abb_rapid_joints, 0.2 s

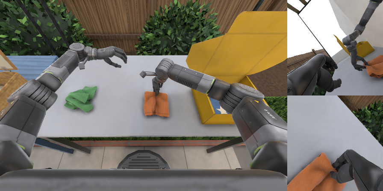R joints 63 24 -77 83 54 -78 49, 494 -77 49, -38 -5 -92, 91 14 -38, 0, tips 16 33 125, 22 50 125, 2 48 126, -13 88 122, -28 95 107. L joints 65 29 -59 45 142 -74 -92, 589 124 201, 6 -67 -74, -7 74 -67, 33, tips 15 -23 124, 21 -71 125, 4 -71 125, -12 -72 121, -28 -74 109. Torso joints 330. Base. Head 0 54. Camera 74 1 631, 57 0 -82, 0 -100 0
T_ROB_R: MoveAbsJ [63.2,23.9,-77.0,82.6,53.9,-77.7,49.4], vmax, fine, tool0;
T_ROB_R: g_MoveTo 0.5;
T_ROB_R: Set_thumb [15.7,33.3,124.7];
T_ROB_R: Set_index [21.8,49.6,125.5];
T_ROB_R: Set_middle [2.0,48.0,125.6];
T_ROB_R: Set_ring [-12.7,87.6,121.7];
T_ROB_R: Set_little [-28.1,94.8,107.1];
T_ROB_L: MoveAbsJ [64.8,29.2,-58.8,44.7,141.8,-73.8,-91.6], vmax, fine, tool0;
T_ROB_L: g_MoveTo 33.0;
T_ROB_L: Set_thumb [15.0,-22.7,124.1];
T_ROB_L: Set_index [21.1,-70.7,125.0];
T_ROB_L: Set_middle [3.9,-70.8,125.2];
T_ROB_L: Set_ring [-12.5,-71.9,121.2];
T_ROB_L: Set_little [-27.5,-73.6,108.9];
Set_torso [330.3];
Set_base [0.0,0.0,0.0];
Set_head [0.1,54.4];

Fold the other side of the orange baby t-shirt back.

T_ROB_R: MoveAbsJ [63.8,20.6,-76.7,74.5,56.4,-77.3,44.7], vmax, fine, tool0;
T_ROB_R: g_MoveTo 0.0;
T_ROB_R: Set_thumb [19.0,67.6,108.9];
T_ROB_R: Set_index [18.4,29.6,116.1];
T_ROB_R: Set_middle [5.4,38.1,120.0];
T_ROB_R: Set_ring [-12.9,87.4,121.4];
T_ROB_R: Set_little [-28.0,95.0,107.5];
T_ROB_L: g_MoveTo 33.1;
T_ROB_L: Set_thumb [14.8,-23.3,124.2];
T_ROB_L: Set_index [21.0,-70.8,124.8];
T_ROB_L: Set_middle [3.9,-70.8,125.3];
T_ROB_L: Set_ring [-12.5,-72.0,121.2];
T_ROB_L: Set_little [-27.5,-73.7,108.9];
Set_base [0.2,0.0,0.0];
Set_head [0.1,54.3];
